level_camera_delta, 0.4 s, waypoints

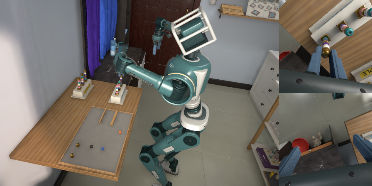R 187 583 1435, 0 100 0, -34 0 -94, 110. L -62 730 1273, 0 100 0, -87 0 -49, 18. Base. Camera 883, 6 57 82, 100 -10 0

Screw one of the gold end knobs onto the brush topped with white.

R500500500 L501501500500598500494 B500500500
